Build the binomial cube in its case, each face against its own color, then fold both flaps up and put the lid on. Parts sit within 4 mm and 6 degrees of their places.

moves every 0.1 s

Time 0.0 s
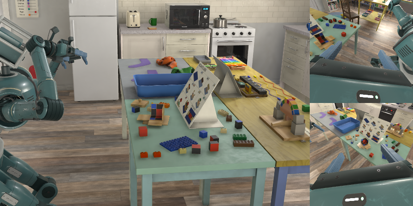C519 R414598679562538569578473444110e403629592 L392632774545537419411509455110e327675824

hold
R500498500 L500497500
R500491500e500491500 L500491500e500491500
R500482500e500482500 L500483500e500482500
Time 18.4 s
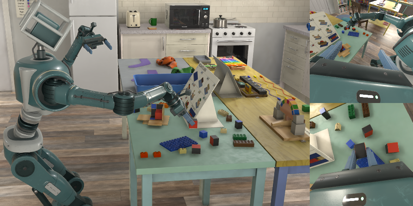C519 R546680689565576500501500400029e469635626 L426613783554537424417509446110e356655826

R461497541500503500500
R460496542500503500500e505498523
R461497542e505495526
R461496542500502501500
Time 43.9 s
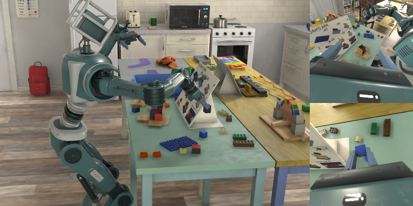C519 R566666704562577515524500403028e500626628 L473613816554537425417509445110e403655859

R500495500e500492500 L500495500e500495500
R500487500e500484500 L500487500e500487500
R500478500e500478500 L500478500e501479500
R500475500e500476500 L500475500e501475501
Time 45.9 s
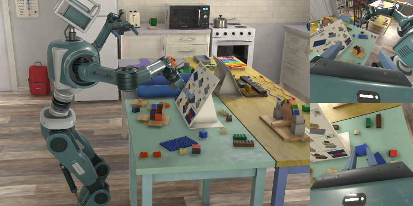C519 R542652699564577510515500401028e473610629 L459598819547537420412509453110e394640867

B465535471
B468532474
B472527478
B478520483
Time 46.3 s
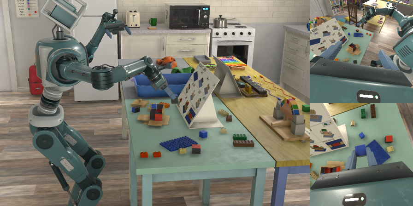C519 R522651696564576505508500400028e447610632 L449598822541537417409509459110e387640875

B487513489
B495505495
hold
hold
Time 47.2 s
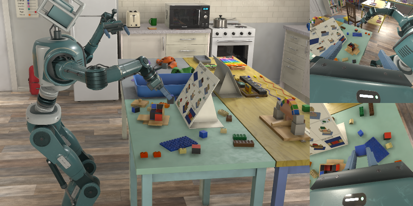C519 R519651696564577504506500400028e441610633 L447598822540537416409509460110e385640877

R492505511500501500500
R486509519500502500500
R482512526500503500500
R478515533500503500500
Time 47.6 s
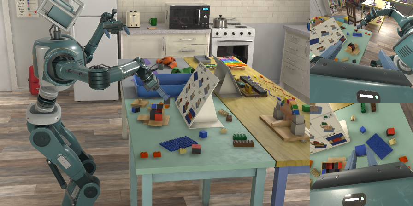C519 R516654701564577503504500400028e444611635 L447598822540537416409509460110e385640877

R475517538500504500500
R473518539500504500500e526502528
R473518539500504500500e527504532
R473518539500504500500e527505536
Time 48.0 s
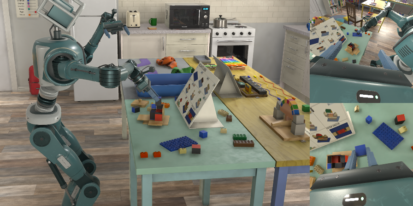C519 R504662719565576499498500400028e455612647 L447598822540537416409509460110e385640877

R473518539501504501500
R473518539500504501500
R473518538500503500500
R476516535500503500500
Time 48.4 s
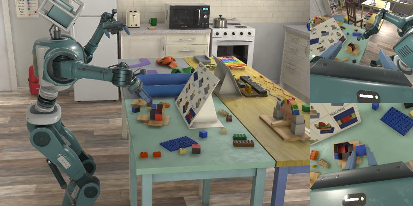C519 R493670735564576495493500400028e465617665 L447598822540537416409509460110e385640877

R479514530500503500500e512511541
R485510523500502500500e508507532
R490507515501501500500e504504520
R495503507
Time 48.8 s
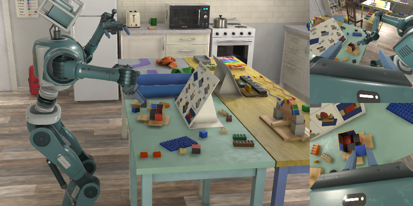C519 R486674746564576493490500401028e469621678 L447598822540537416409509460110e385640877

hold
hold
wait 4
R501500500
hold
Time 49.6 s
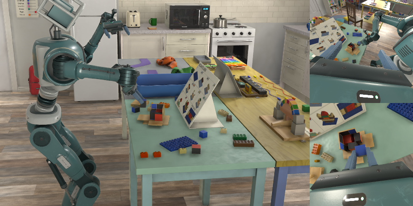C519 R486674746564576494490500401028e469621678 L447598822540537416409509460110e385640877

R501500500
hold
hold
R503506499499501500500
R506513498
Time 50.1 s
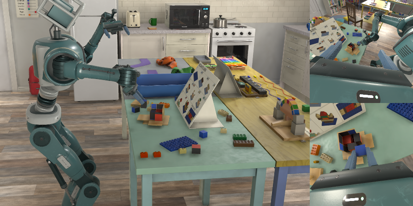C519 R487676746564576492489500401028e469621678 L447598822540537416409509460110e385640877

R510522497
R514527496501500500500
R516529497
R515527497
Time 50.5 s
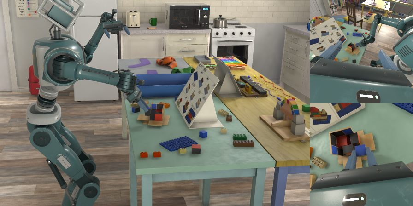C519 R493687744564576493489500401028e468626677 L447598822540537416409509460110e385640877

R514522500500500500500
R513518502
R509510508
R506505511
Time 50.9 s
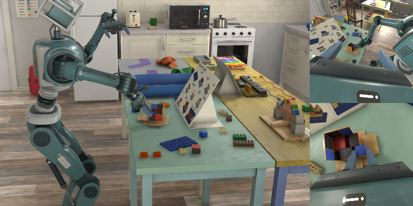C519 R497693745564576492488500401028e468630678 L447598822540537416409509460110e385640877

R504502511
R503502508
R501502504
hold
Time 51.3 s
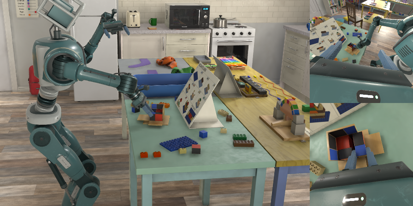C519 R499694749564576493488500401028e468630681 L447598822540537416409509460110e385640877

hold
hold
R500500500500500500510
R500500500500501500504
hold
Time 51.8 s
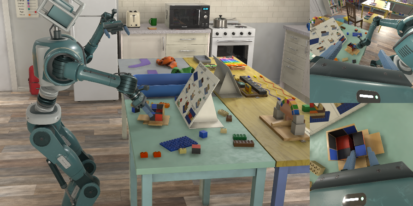C519 R499694749564576492488500401032e468631682 L447598822540537416409509460110e385640877

R500500500
R498497500
R494492500e502492501
R487483500e502490500
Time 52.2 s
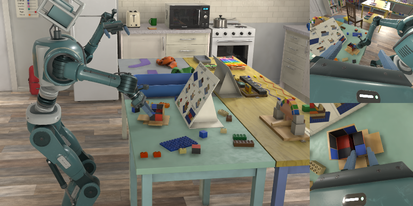C519 R498693749564576492488500401032e468629682 L447598822540537416409509460110e385640877

R481475500e502489499
R486475490e500488488
R501483473500499500500e496486471
R515492459
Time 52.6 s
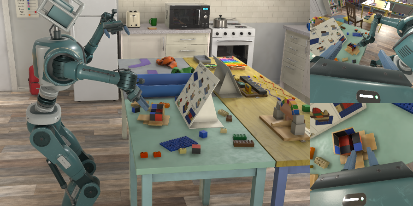C519 R493684744564576493488500401032e468624676 L447598822540537416409509460110e385640877

R523499453
R527501452
R527502452499499500500
R527503452e478493459
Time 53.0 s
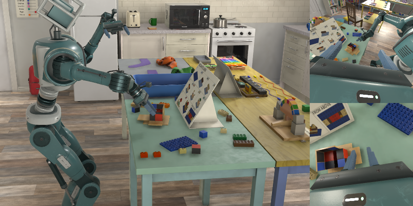C519 R502683727564577493489500401032e461622656 L447598822540537416409509460110e385640877

R527503453e478492464
R527502453e477494467
R527502452e477496471
R527502452500499500500e478496475
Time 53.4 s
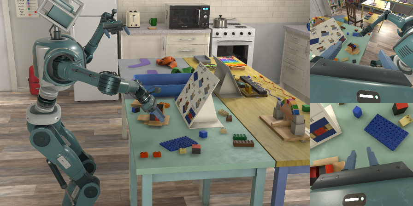C519 R514685704564577493489500401032e451619642 L447598822540537416409509460110e385640877

R527502453e480496479
R527502453e481496481
R527502453500500499500
R527502453
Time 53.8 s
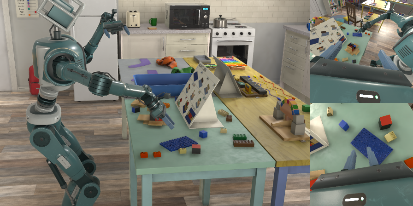C519 R525685684564576494491500400032e443618635 L447598822540537416409509460110e385640877

R527503452500499500500
R526502455
R523502458
R519501466
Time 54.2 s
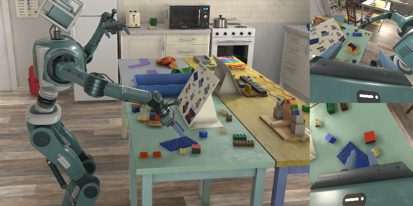C519 R535686665564576495492500400032e440618632 L447598822540537416409509460110e385640877

R514501476e500497500
R508501487e501498501
R504500495e501499501
Re500499500
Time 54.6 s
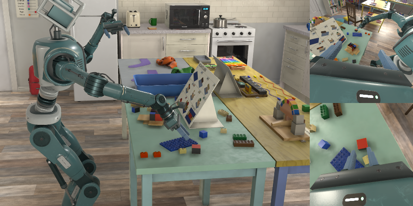C519 R539687658564576495492500400032e440618632 L447598822540537416409509460110e385640877

hold
hold
hold
hold
R503505499500500500525
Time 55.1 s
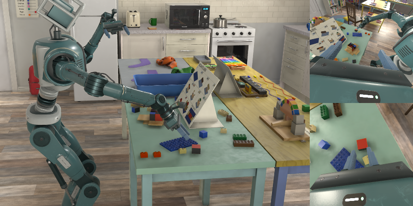C519 R539687658564576495491500400032e440617632 L447598822540537416409509460110e385640877

R506511499
R510518499
R513521498500501500500
R514522498
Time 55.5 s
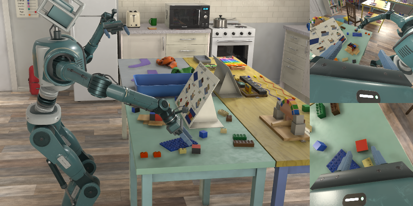C519 R543693657564576494491500400057e444620636 L447598822540537416409509460110e385640877

R514519499500501500500
R511515499
R508511499
R504505499
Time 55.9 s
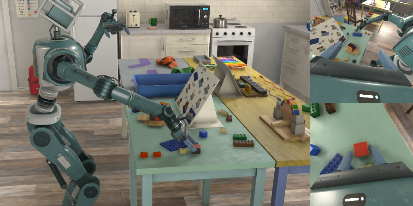C519 R548699656564576494490500400057e449623640 L447598822540537416409509460110e385640877

R502502500
hold
R500500500
R499500500500500500477
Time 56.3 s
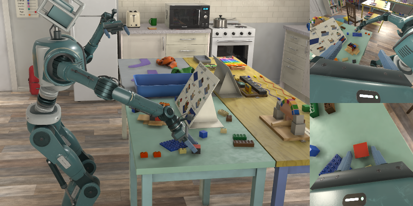C519 R548700656564576494490500400057e449624641 L447598822540537416409509460110e385640877

hold
hold
hold
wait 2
R501498500500500500494
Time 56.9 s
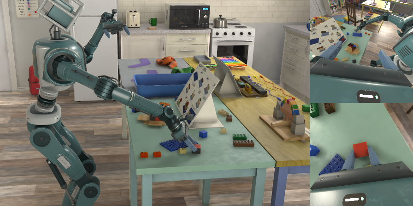C519 R548700656564576494490500400038e449624641 L447598822540537416409509460110e385640877

R501492500
R500484500
R500472499
R500462500e494482492
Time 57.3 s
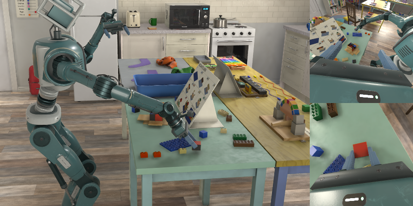C519 R548694656564576494490500400038e448621639 L447598822540537416409509460110e385640877

R500456500
R500454500
R500454500499500500500
R500453503
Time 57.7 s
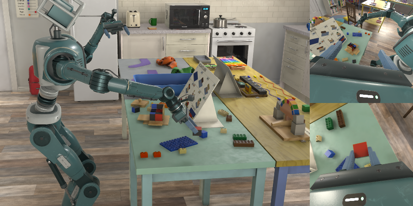C519 R548675656564576494490500400038e445614636 L447598822540537416409509460110e385640876

R493461514
R485470528
R478484539
R474493545e502495502
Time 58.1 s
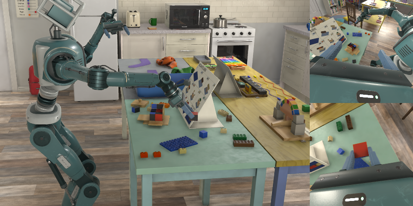C519 R543662667564576493490500400038e443611634 L447598822540537416409509460110e385640876

R473500548e505495505
R473501549e509495509
R473502549500501500500
R473503549
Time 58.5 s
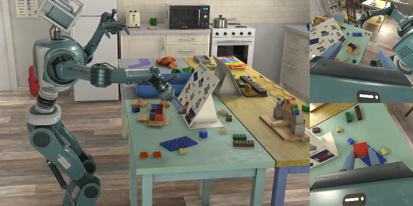C519 R532663687565576493490500401038e446609637 L447598822540537416409509460110e386640877

R473504549
R473506548
R473508548
R473508548e522498529
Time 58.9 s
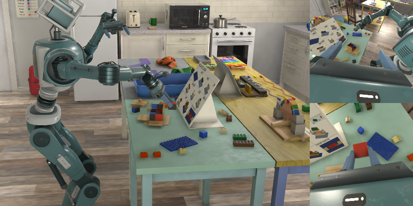C519 R521665707565576493489500401038e454609645 L447598822540537416409509460110e386640877

R473510548e522498531
R473510547e522501535
R473512548501500501500e521506538
R474512548e520506544
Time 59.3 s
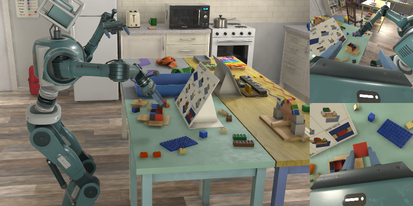C519 R510669728564576493489500401038e463610660 L447598822540537416409509460110e385640877

R474513547
R474513546500501500500
R475513543
R479511539
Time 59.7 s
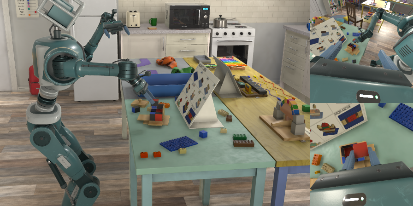C519 R500674747564576492488500401038e469614679 L447598822540537416409509460110e385640877

R484508529
R489505519e502503522
R495503509e501499509
hold
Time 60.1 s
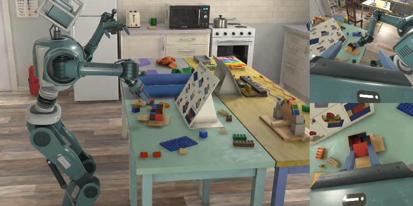C519 R495677756564576492488500401038e471616689 L447598822540537416409509460110e385640877

hold
hold
hold
R507501501
R514504502
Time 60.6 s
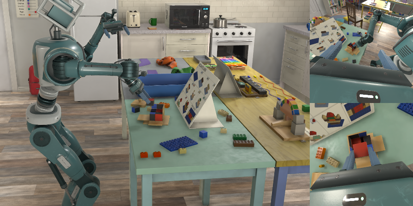C519 R496677756564576492488500401038e471616689 L447598822540537416409509460110e385640877

R520510502
R522515501500499500500
R520517500
R516517499
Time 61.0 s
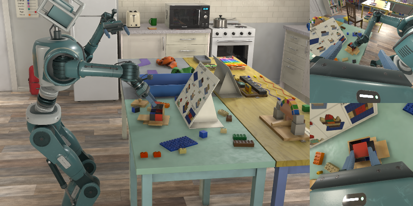C519 R503681757564576492489500401038e470619689 L447598822540537416409509460110e385640877

R511513499
R507509499
R504504499
hold
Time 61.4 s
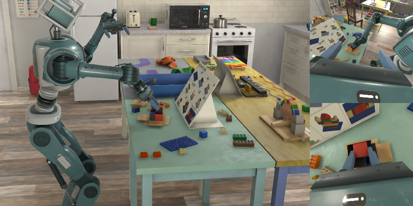C519 R508687756564576493489500401038e470621689 L447598822540537416409509460110e385640877

R500500500
hold
R500500501500500500510 L500500500500500500460
R500500500500500500504 L500500500500500500460
